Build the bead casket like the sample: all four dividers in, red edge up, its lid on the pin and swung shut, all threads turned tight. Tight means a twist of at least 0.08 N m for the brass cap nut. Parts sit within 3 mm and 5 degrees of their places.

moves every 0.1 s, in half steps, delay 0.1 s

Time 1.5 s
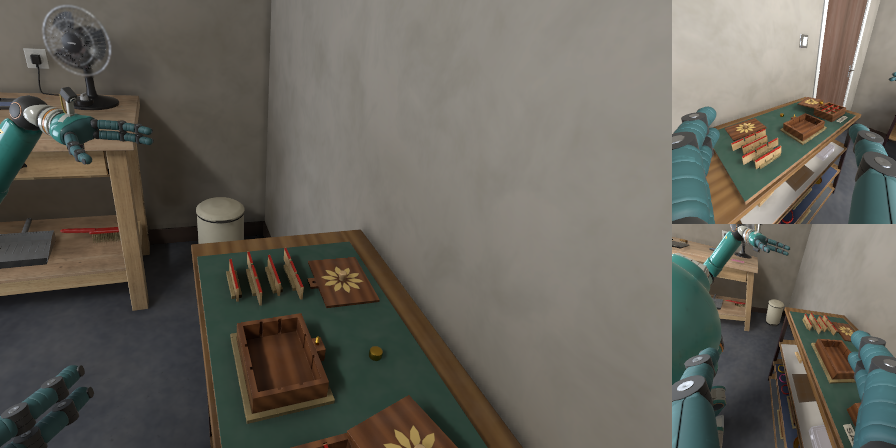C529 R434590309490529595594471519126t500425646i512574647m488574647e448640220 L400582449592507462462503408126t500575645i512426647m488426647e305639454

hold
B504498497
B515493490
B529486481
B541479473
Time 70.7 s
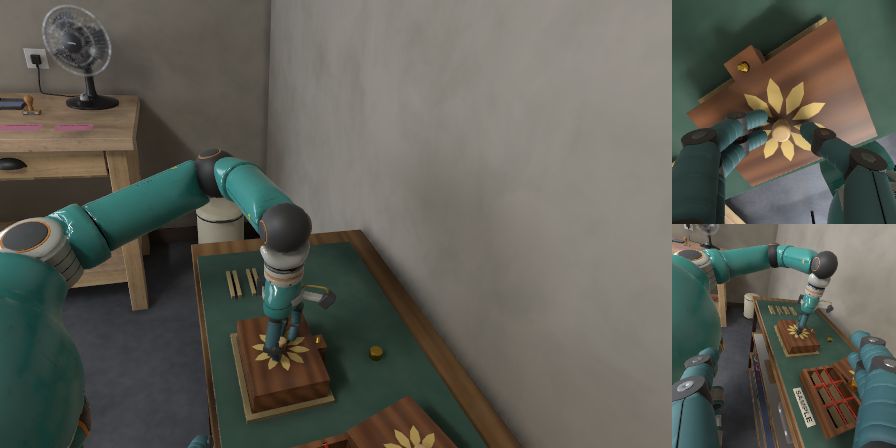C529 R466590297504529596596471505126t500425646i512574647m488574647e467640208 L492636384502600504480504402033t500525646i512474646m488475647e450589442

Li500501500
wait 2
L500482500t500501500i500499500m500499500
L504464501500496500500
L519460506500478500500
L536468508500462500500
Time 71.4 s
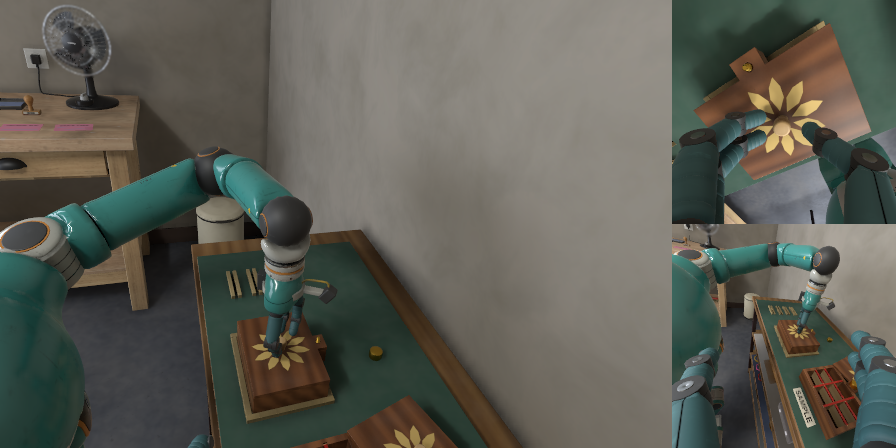C529 R466590297504529596596471505126t500425646i512574647m488574647e467640208 L492632384502600503482504402035t500527646i512474646m488474647e450587442

L548482510500450500500
L553494513500442500500
L552500514500440500500
L552502514498440499500
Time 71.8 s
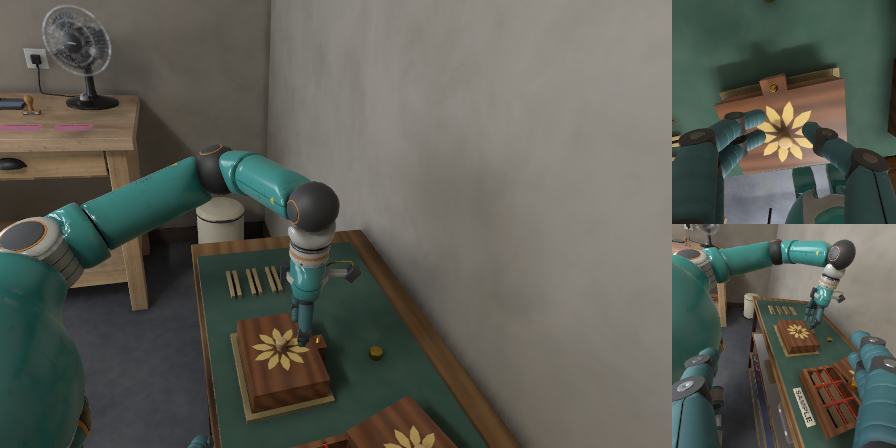C529 R466590297504529596596471505126t500425646i512574647m488574647e467640208 L501628386500600503517503402036t500527646i512474646m488474647e453585438

L555500513499440497500
L555500513501440498500e517492473
L555500513500442500500e516492472
L555500513498442499500
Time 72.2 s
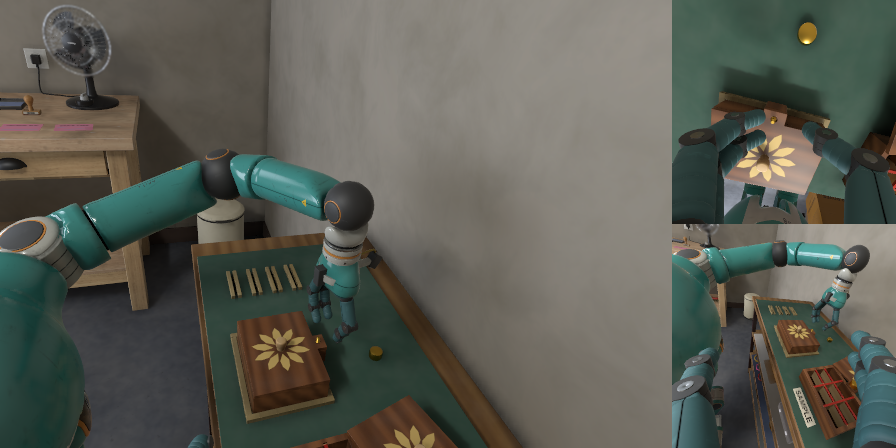C529 R466590297504529596596471505126t500425646i512574647m488574647e467640208 L515628390499600502564503423036t500527646i512474646m488474647e458584431

L553502513499440497500
L553502513501440498500
L555504513501440498500
L554510515501442498500
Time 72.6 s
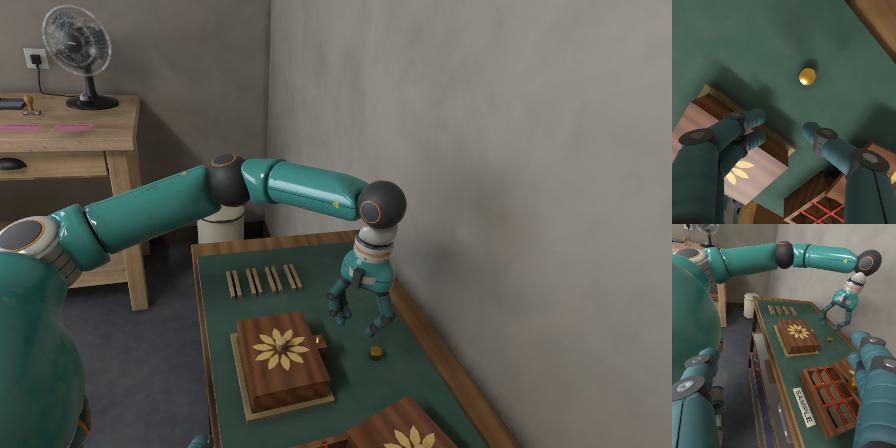C529 R466590297504529596596471505126t500425646i512574647m488574647e467640208 L525628392498600501589502454036t500527646i512474646m488474647e461585425

L549530513501448498500
L541548510501454498500
L526550506501472498500
L510540502501490498500
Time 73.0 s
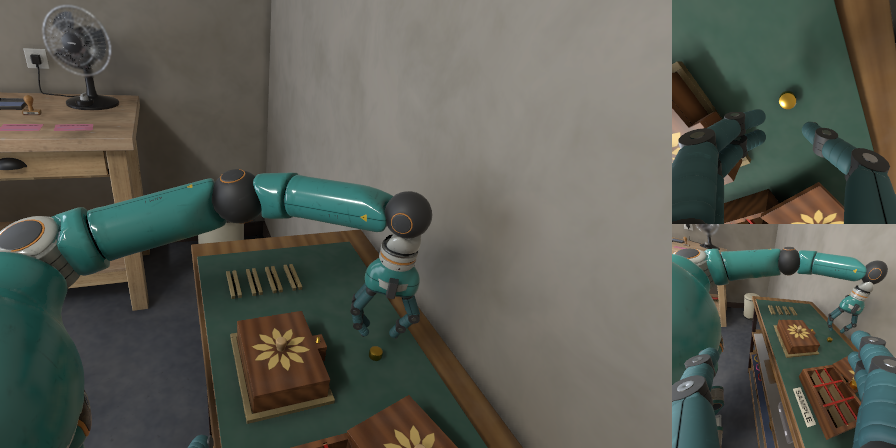C529 R466590297504529596596471505126t500425646i512574647m488574647e467640208 L535634395499600500600501493036t500527646i512474646m488474647e466588417

L502522501
L499508502
hold
hold
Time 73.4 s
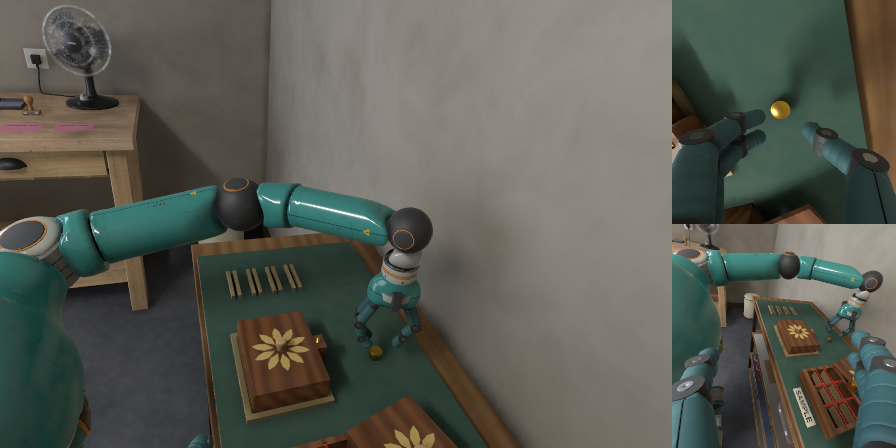C529 R466590297504529596596471505126t500425646i512574647m488574647e467640208 L537640396499600500600501497036t500527646i512474646m488474647e467591417

hold
L499512504
L498524506
L497534507498498499500
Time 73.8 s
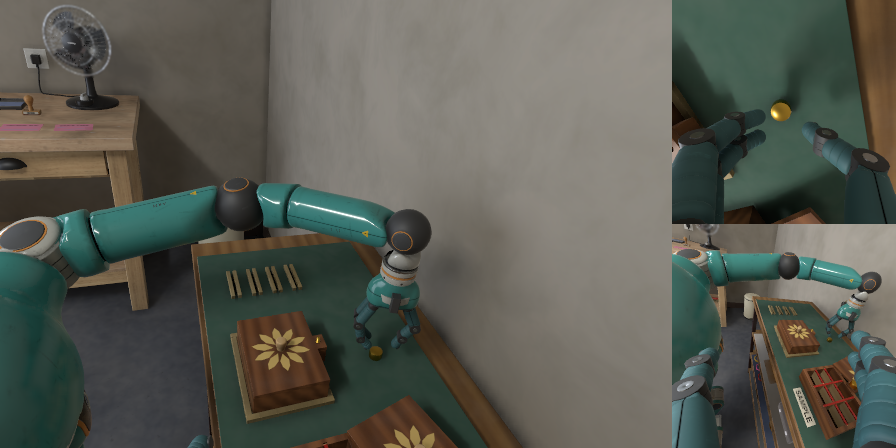C529 R466590297504529596596471505126t500425646i512574647m488574647e467640208 L537641396499600500600501497036t500527646i512474646m488474647e467592418

L497536507
L498532506
L499524502
L500514500
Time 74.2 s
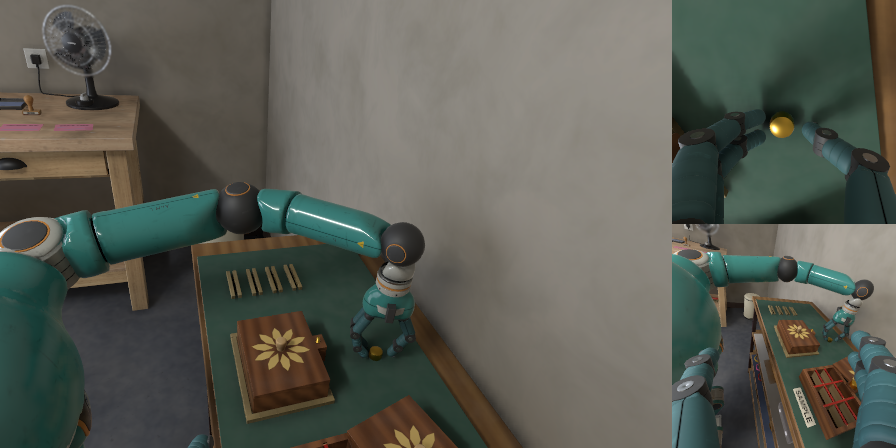C529 R466590297504529596596471505126t500425646i512574647m488574647e467640208 L536648398500600500600500498036t500527646i512474646m488474647e466595421

hold
Lt500496500i500504500m500504500
Lt500495500m500505500
Li500504500m500505500
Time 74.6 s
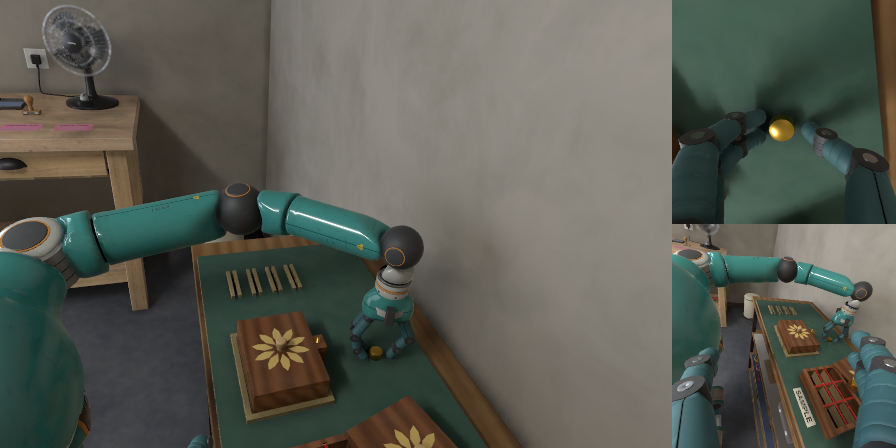C529 R466590297504529596596471505126t500425646i512574647m488574647e467640208 L536649397500600500600500498032t500526646i512476646m488476647e466596421

Lt500494500i500504500m500505500
Lt500494500i500504500m500505500
Lt500494499i500504500m500505500
Lt500493499i500504500m500505500
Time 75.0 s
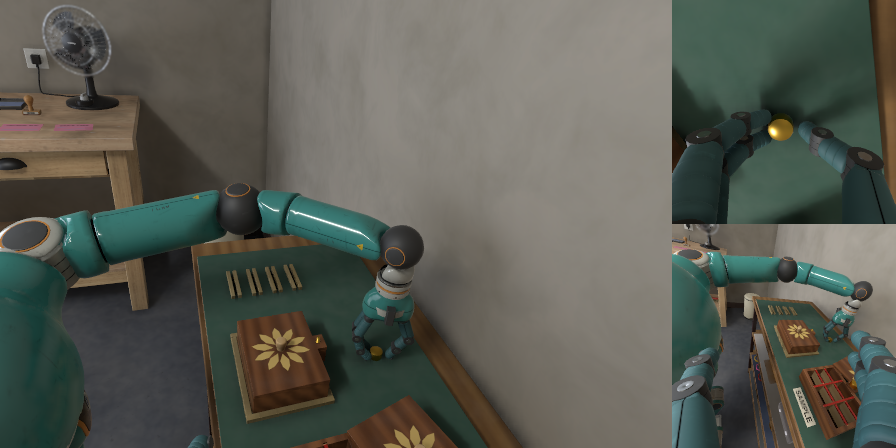C529 R466590297504529596596471505126t500425646i512574647m488574647e467640208 L536649397500600500600499498024t500522646i512480646m488482647e466596421

Lt500493499i500504500m500506500
Li500504500m500506500
Lt500499499i500501500m500501499
Lt500491496i500506498m500507497
Lt500482492i500512495m500513494
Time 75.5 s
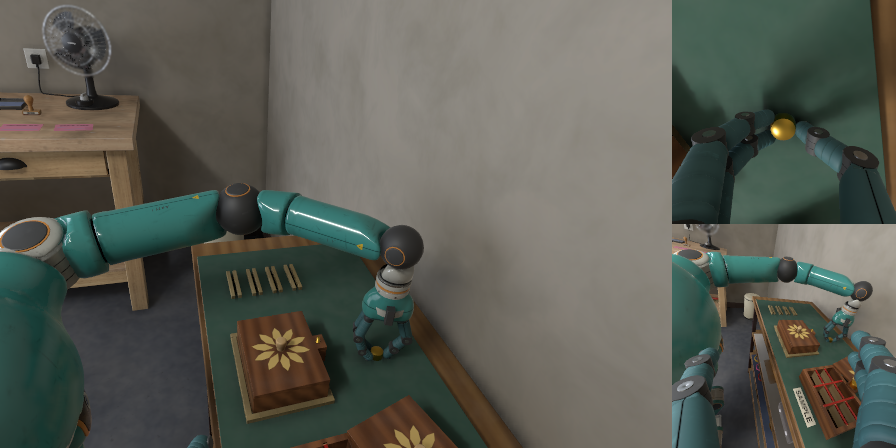C529 R466590297504529596596471505126t500425646i512574647m488574647e467640208 L536649397500600500600500498019t500520646i512483647m488485647e466596421

Lt500477489i500516493m500517492
Lt500478490m500516493
Li500516494
hold
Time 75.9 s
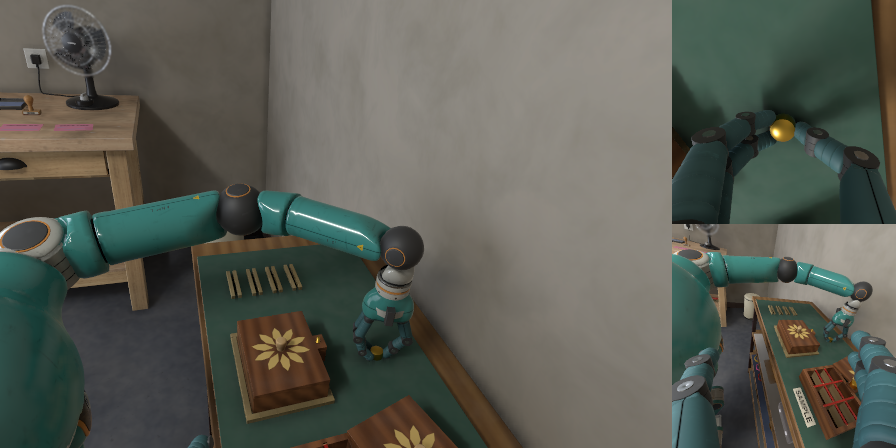C529 R466590297504529596596471505126t500425646i512574647m488574647e467640208 L536649397500600500600500498015t500517644i512484646m488486646e466596421

hold
L500482500
L500460500
L502430501
L500412500
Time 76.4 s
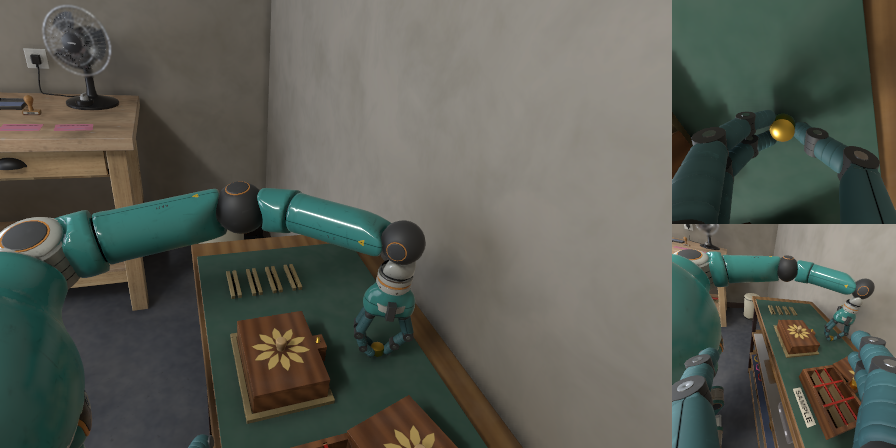C529 R466590297504529596596471505126t500425646i512574647m488574647e467640208 L536645398500600500600500498015t500517644i512484646m488486646e466594420

L493414497502488501500
L486432497502474501500
L482458497500466500500
L480478496500464500500
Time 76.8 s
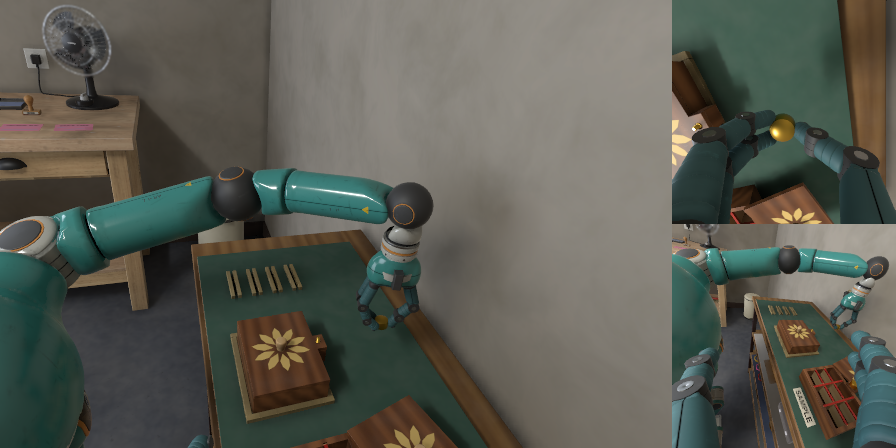C529 R466590297504529596596471505126t500425646i512574647m488574647e467640208 L535628397500600500600500507015t500517644i512484646m488486646e465586417

L480492496500464500500
L481496494500464500500
L480498496500462500500
L478498496500462500500
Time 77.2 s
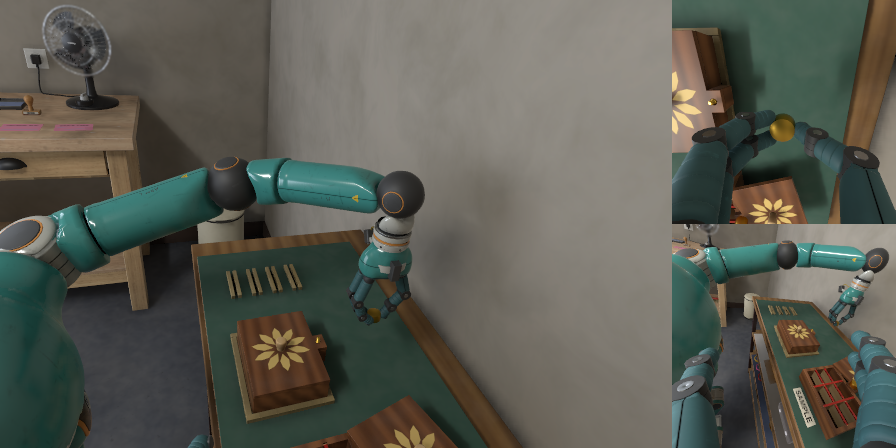C529 R466590297504529596596471505126t500425646i512574647m488574647e467640208 L530625396500600500594500534015t500517644i512484646m488486646e463583421

L478500496500464500500
L481500494500464500500
L480500496500464500500
L480500496500464500500e485488516
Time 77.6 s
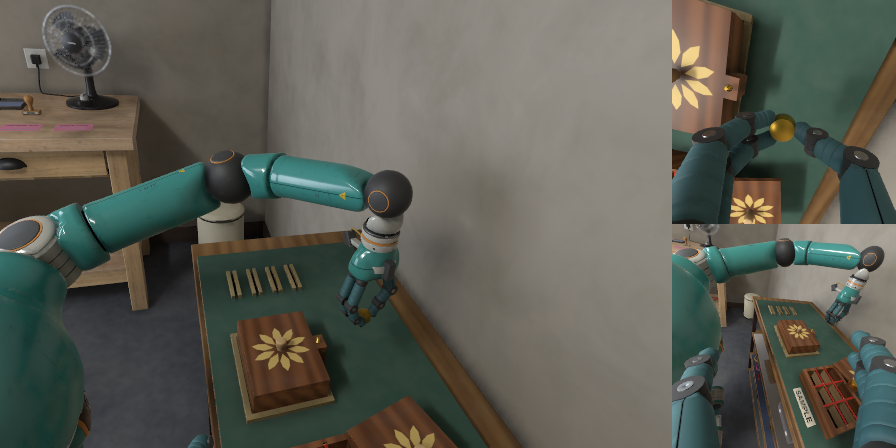C529 R466590297504529596596471505126t500425646i512574647m488574647e467640208 L526625395500600500581500559015t500517644i512484646m488486646e460582425

L480500496500464500500
L481498494500462500500t500480492i500517493
L481500494500462500500
L481500494499464502500
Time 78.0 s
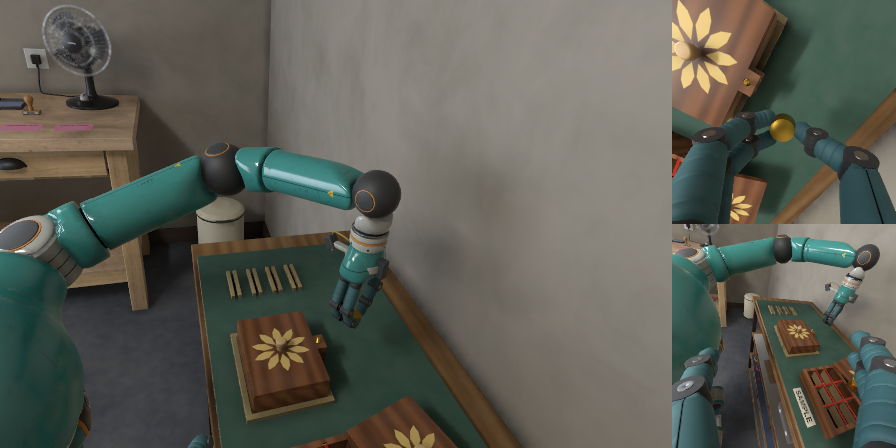C529 R466590297504529596596471505126t500425646i512574647m488574647e467640208 L522625394500600500561500579015t500517644i512484646m488486646e457580429

L478500496499464502500
L478498496500464500500
L480498496500464500500
L480500496500462500500
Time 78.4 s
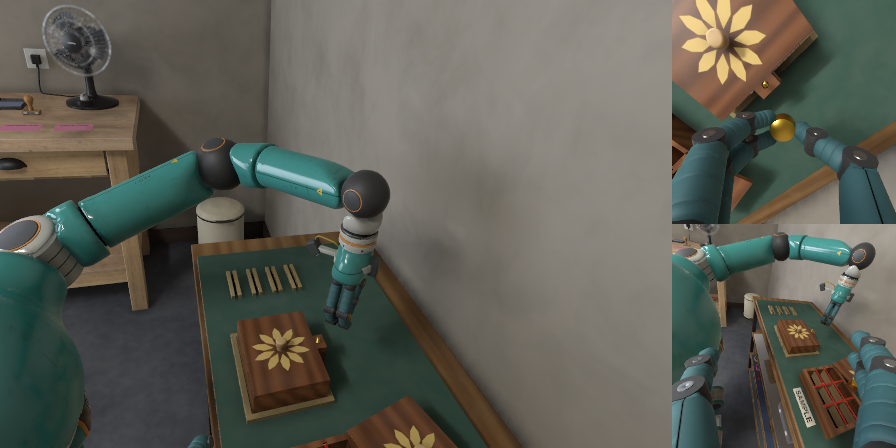C529 R466590297504529596596471505126t500425646i512574647m488574647e467640208 L517625393500600500538500593015t500517645i512484646m488486646e455579431

L480502496500462500500
L481502494500464500500
L481504494500466500500
L482508497502468501500
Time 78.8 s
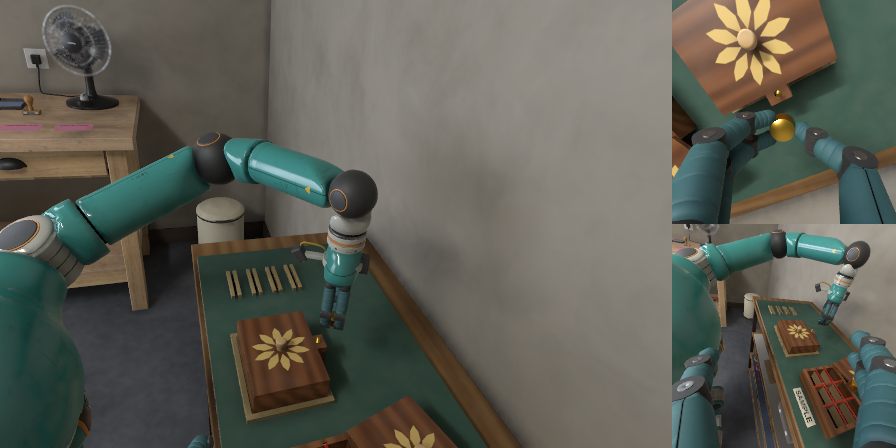C529 R466590297504529596596471505126t500425646i512574647m488574647e467640208 L512625392500600500507500600015t500517645i512484646m488486646e452577434

L486514499500476500500
L492516499500484500500
L496512499
hold
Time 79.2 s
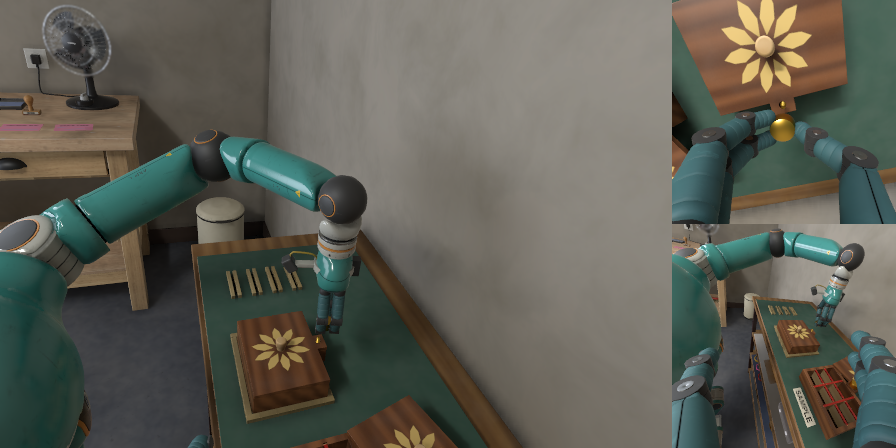C529 R466590297504529596596471505126t500425646i512574647m488574647e467640208 L510628391500600500490500600015t500517645i512484646m488486646e451578436

hold
hold
hold
L496510500496500500500
L491520501492500503500
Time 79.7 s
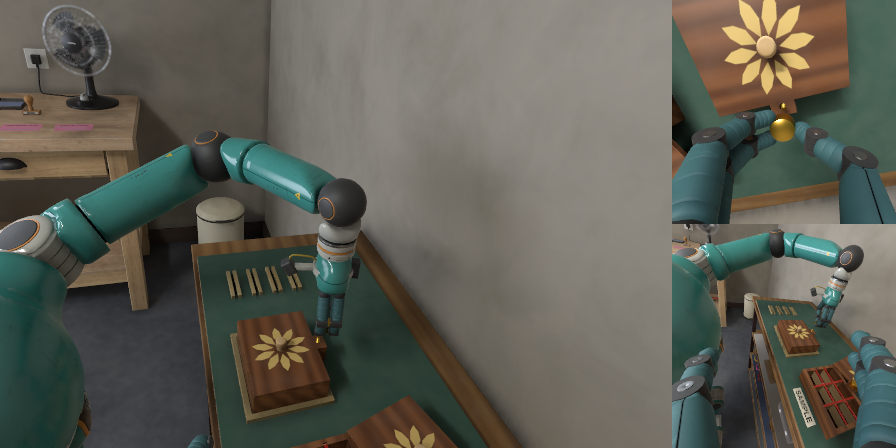C529 R466590297504529596596471505126t500425646i512574647m488574647e467640208 L510629391500600500491500600015t500517645i512484646m488486646e451578436

L490522503492500503500
L491520501493500501500
L496518500
L498514499
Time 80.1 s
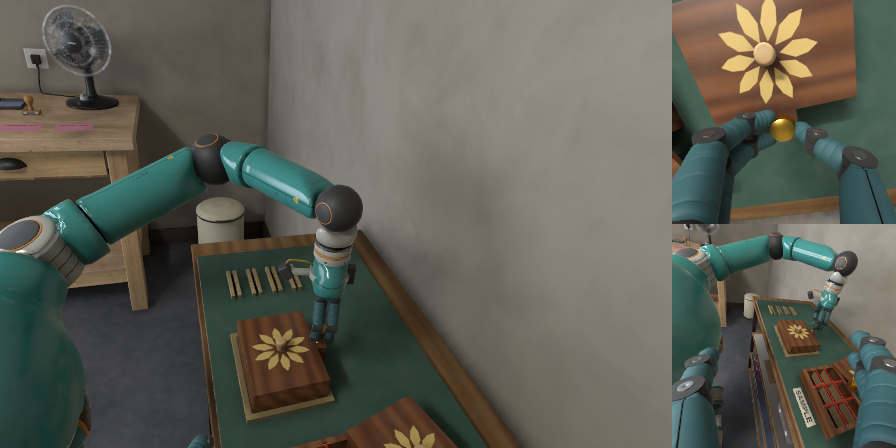C529 R466590297504529596596471505126t500425646i512574647m488574647e467640208 L507634391498600494490505599015t500517645i512484646m488486646e450581439

L501512498
L500510500
hold
hold
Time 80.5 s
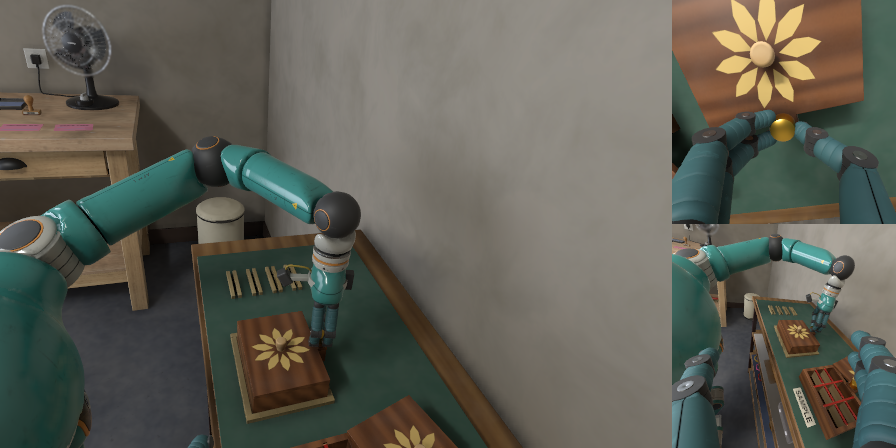C529 R466590297504529596596471505126t500425646i512574647m488574647e467640208 L508636391498600494491505599015t500517645i512484646m488486646e450582439

L501502498499546502500t500481492m500514495e504500495
L501500498500590500500t500483493i500515494m500513496
L501500498500606500500t500485494i500514494m500512496
L499500497500608500500i500513495m500511496
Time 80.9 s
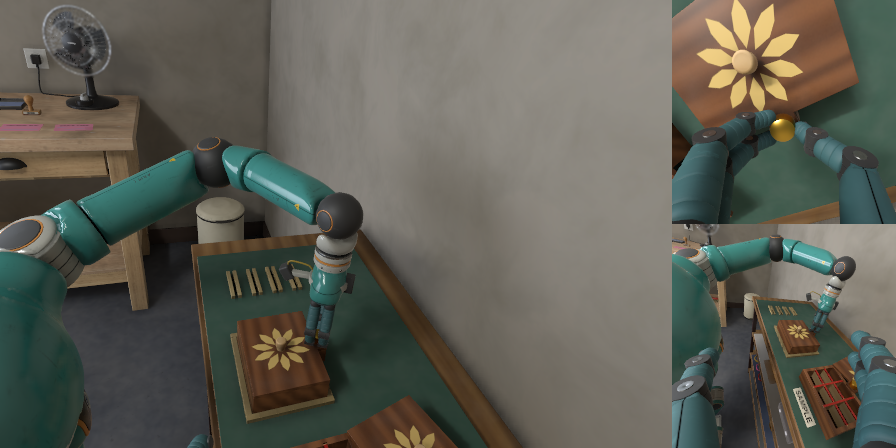C529 R466590297504529596596471505126t500425646i512574647m488574647e467640208 L508636391496600496533505594015t500517645i512484646m488486646e452583438

L499500497500610500500t500486495i500512495m500510496
L499500497500610500500t500487495
L499500497499610497500t500488495i500511496m500509497
L499500497499610497500e503504499
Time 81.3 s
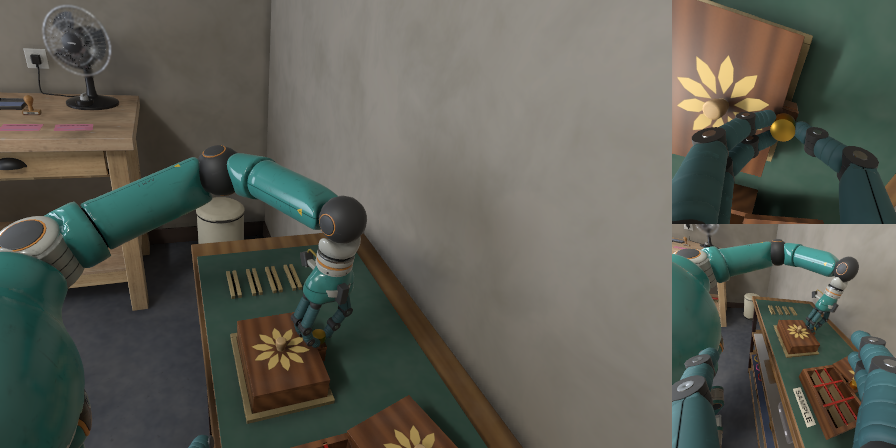C529 R466590297504529596596471505126t500425646i512574647m488574647e467640208 L508636391495600500591505540016t500518645i512484646m488486646e453586437

L498500499498608499500i500510496m500508497
L498500499500610500500
L498500499500610500500
L498500499498608499500
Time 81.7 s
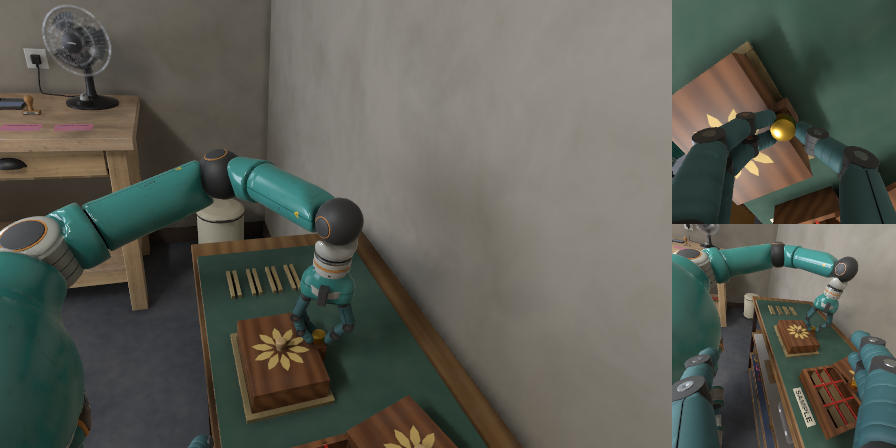C529 R466590297504529596596471505126t500425646i512574647m488574647e467640208 L507636390497600503592504460016t500518645i512484646m488486646e454588437

L498500499497608501500
L498500499497608501500
L498500499498610499500e494506509
L498500499498608499500t500487495i500512495m500509496
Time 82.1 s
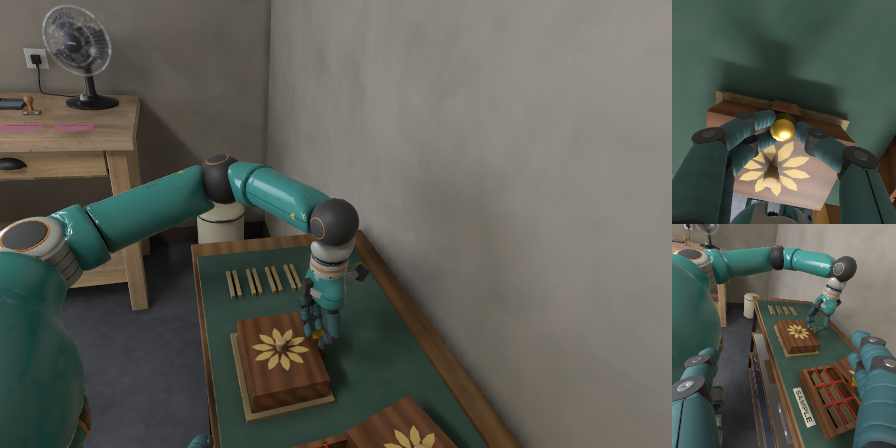C529 R466590297504529596596471505126t500425646i512574647m488574647e467640208 L507636390499600503543503410016t500518645i512484646m488486646e454590438

L498500499497608501500
L500500500497610501500
L500500500499610502500t500486494m500511496
L498498499499610502500t500485494i500513495
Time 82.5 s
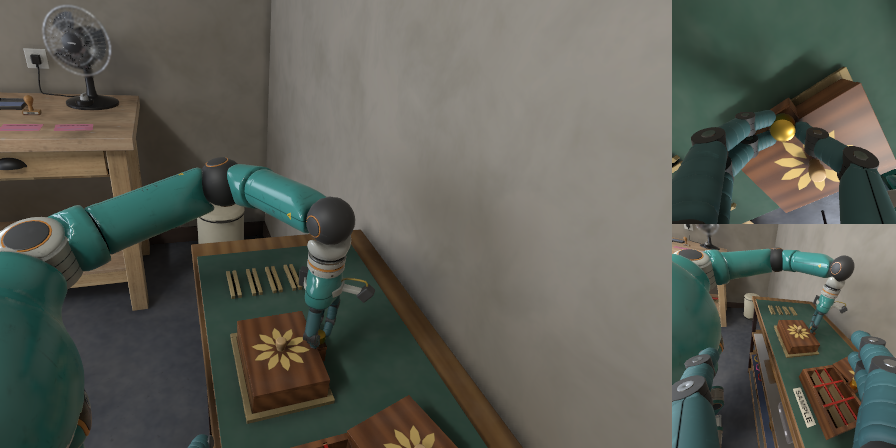C529 R466590297504529596596471505126t500425646i512574647m488574647e467640208 L507636390501600501464502407016t500518645i512484646m488486646e453592440

L500498500499608502500e499506502
L500500500499608502500m500512496
L500498500499610502500
L500498500499610502500t500489496i500510496m500509497
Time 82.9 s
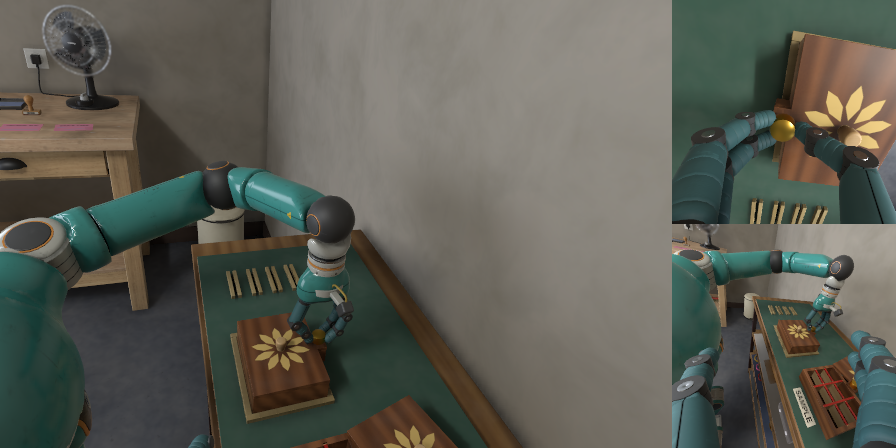C529 R466590297504529596596471505126t500425646i512574647m488574647e467640208 L507636391501600500407501463016t500518645i512484646m488486646e454594440

L500500500499610502500t500496499i500503499m500503499
L498500499499600502500t500501500i500499500m500499500
L498500499500562500500t500502500i500498500m500498500e500498500
L498500499502524501500t500503500i500497500m500497500
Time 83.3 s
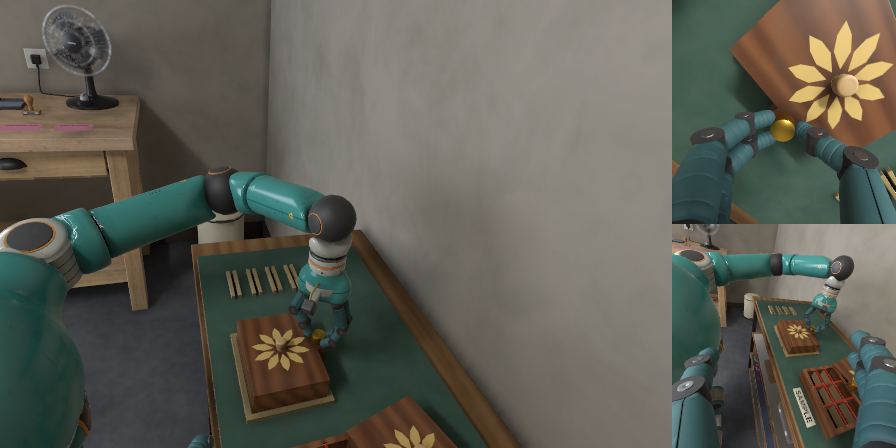C529 R466590297504529596596471505126t500425646i512574647m488574647e467640208 L507636391500600500409500540018t500519645i512483646m488485647e454597440

Lt500503500i500497500
L500500500500500500500t500502500m500498500
L502500501500492500500i500499500m500499499
L500496500500454500500
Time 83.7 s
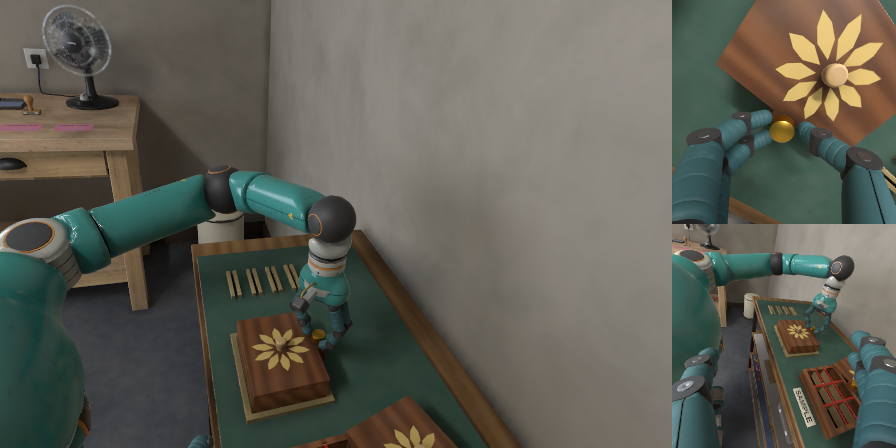C529 R466590297504529596596471505126t500425646i512574647m488574647e467640208 L507636391500600500413500549024t500522645i512480646m488481647e454596440

L501494498500414500500m500498500
L501496498500394500500i500499500m500497500
L500498500500392500500t500501500
L500500500501392498500
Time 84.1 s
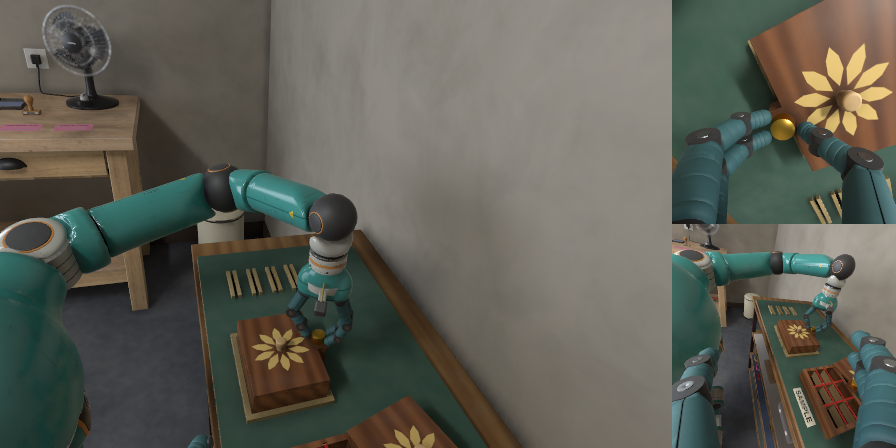C529 R466590297504529596596471505126t500425646i512574647m488574647e467640208 L507635391500600500400500498025t500522645i512480646m488480646e454595439

L500500500501390498500i500499501e496484500
L501500498500390500500
L501498498500392500500
L502500501500392500500
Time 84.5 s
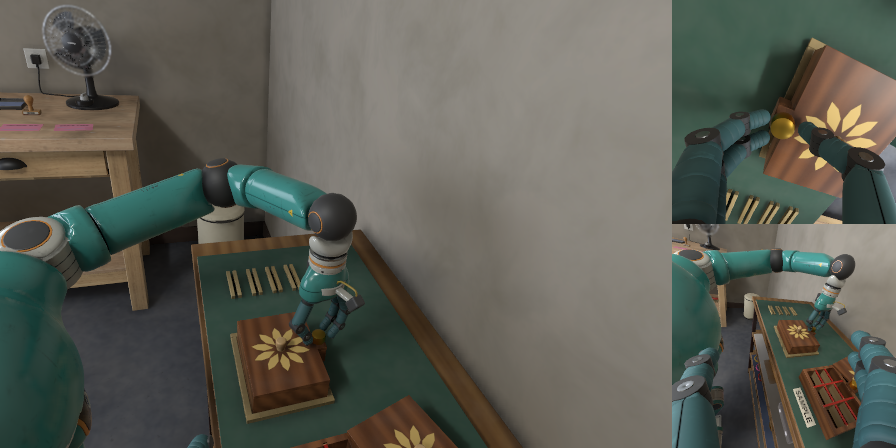C529 R466590297504529596596471505126t500425646i512574647m488574647e467640208 L507635390500600500433500426028t500523645i512478647m488478646e454592439

L502500501502390501500
L500500500502392501500
L501500498501392498500e496484499
L502500501501392498500
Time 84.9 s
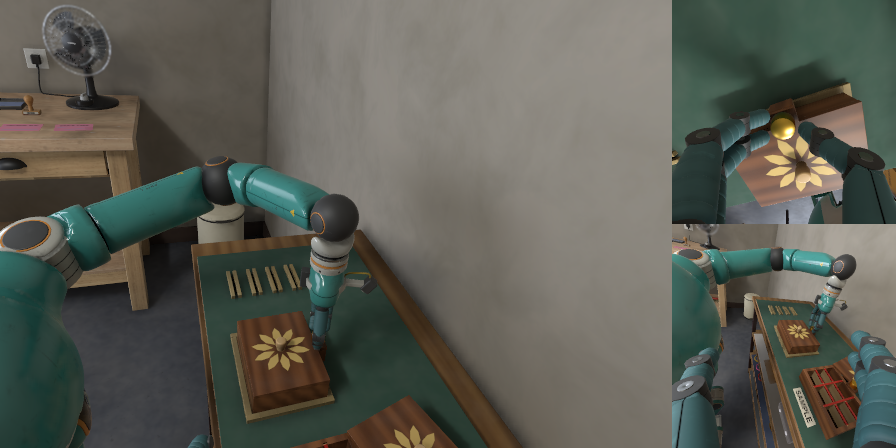C529 R466590297504529596596471505126t500425646i512574647m488574647e467640208 L507635390499600500508500400028t500523645i512478647m488478646e454591439

L501500503500392500500
L502500501500392500500
L500500500500392500500
L500500500502390501500
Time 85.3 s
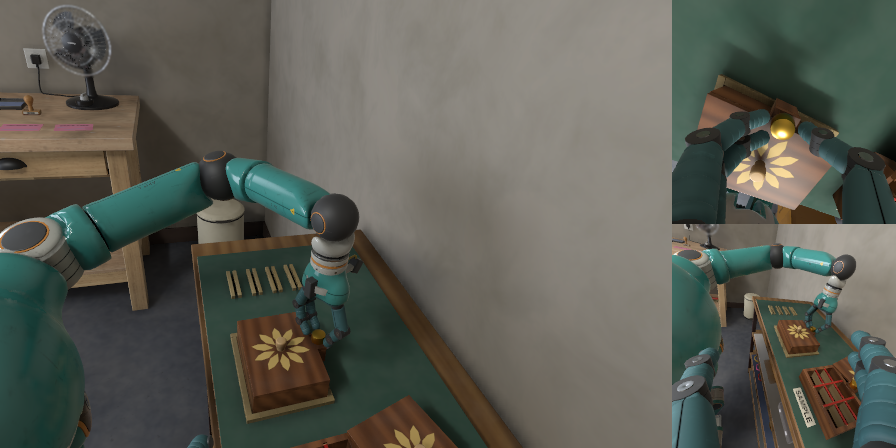C529 R466590297504529596596471505126t500425646i512574647m488574647e467640208 L508635391500600500578500437028t500523645i512478647m488478646e453588439

L499500502502392501500e497482497
L501500503501392498500
L501500503501392498500
L497502501500392500500
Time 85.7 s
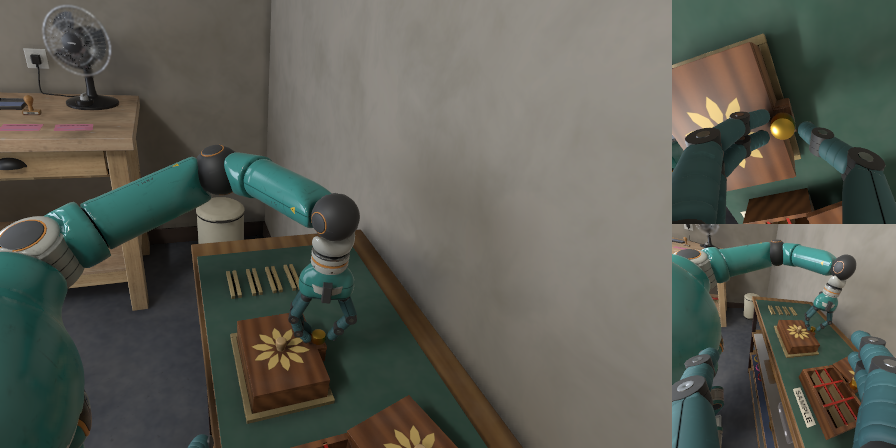C529 R466590297504529596596471505126t500425646i512574647m488574647e467640208 L508635391500600500599500515028t500523645i512478647m488478646e452585439

L500500500500392500500
L499500502502392501500e494484498
L499500502502390501500
L497500501501390498500
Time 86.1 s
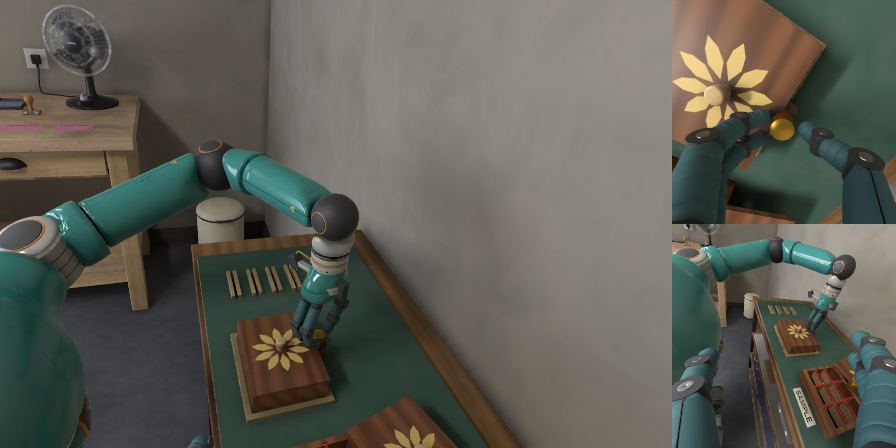C529 R466590297504529596596471505126t500425646i512574647m488574647e467640208 L508635391500600500558500582028t500523645i512478647m488478646e451583438

L498502499501390498500t500496500i500505500m500503501
L498504499500392500500t500495500i500506500m500504501e495482496
L500502500500400500500t500495500m500504500
L500500500500436500500t500498500i500501500
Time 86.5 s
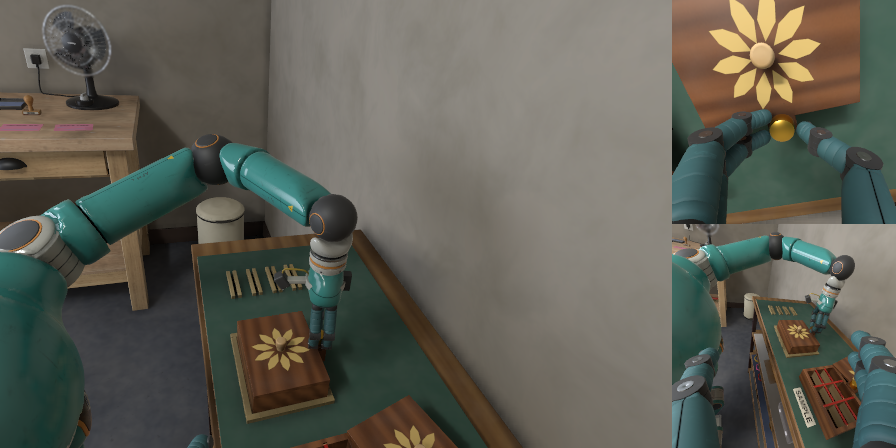C529 R466590297504529596596471505126t500425646i512574647m488574647e467640208 L507636391500600500479500598023t500520645i512481647m488480647e450579438

Lt500492497i500507498m500506498
Lt500485494i500512495m500511496
L500500500500500500500t500483493i500514495m500512496
Lm500512496
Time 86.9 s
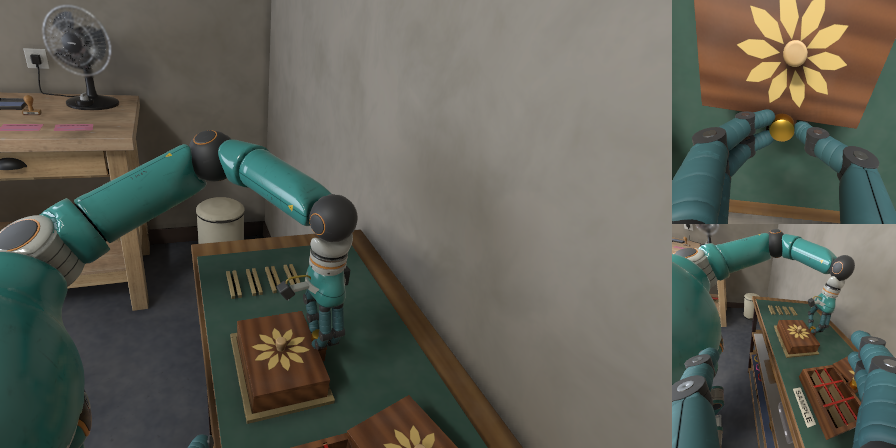C529 R466590297504529596596471505126t500425646i512574647m488574647e467640208 L507636391500600500453500588017t500517645i512484646m488483646e450578438

L500500500500508500500t500485494m500511497
L500500500500546500500t500486494
L500498500500588500500i500512496m500510497
L502500501500608500500t500489496i500509497m500507497
